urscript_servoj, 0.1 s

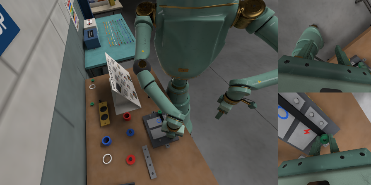R joints 66 0 -103 47 99 -75 -101, 484 -27 51, 0 0 -100, 8 100 0, 24. L joints 54 53 -82 118 90 -98 153, 337 225 142, -1 0 -100, 84 -54 0, 66. Torso joints 512. Base. Camera 802 -66 806, -61 -23 -76, -24 97 -10
servoj([1.1466, 0.0013, -1.7955, 0.8279, 1.7299, -1.3145, -1.7658]) # right
rq_move(199) # right
servoj([0.9419, 0.9221, -1.4253, 2.0617, 1.5711, -1.7085, 2.6733]) # left
rq_move(103) # left
set_torso([0.512])
set_base([0.000, 0.000, 0.0000])

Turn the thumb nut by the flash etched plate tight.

servoj([1.1615, 0.0039, -1.8303, 0.8395, 1.7477, -1.2874, -1.2846]) # right
rq_move(255) # right
servoj([0.9432, 0.9224, -1.4250, 2.0624, 1.5728, -1.7095, 2.6739]) # left
set_base([0.000, 0.000, -0.0001])
